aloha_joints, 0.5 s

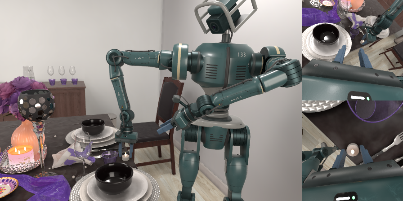R joints -25 95 -52 112 18 -19 -104, 147 -465 26, 11 0 -99, 1 -100 0, 44. L joints 91 -8 -117 88 126 -11 149, 315 -265 253, -18 -79 -59, -98 15 9, 39. Torso joints 497. Camera 1198 -188 591, -96 -14 -24, -15 99 3
[1.590, -0.141, -2.037, 1.530, 2.196, -0.197, 2.602, 0.36, -0.442, 1.661, -0.914, 1.961, 0.308, -0.331, -1.816, 0.40, 0.497]

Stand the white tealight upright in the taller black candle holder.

[1.590, -0.141, -2.037, 1.530, 2.196, -0.197, 2.602, 0.36, -0.443, 1.661, -0.914, 1.961, 0.307, -0.331, -1.815, 0.33, 0.497]
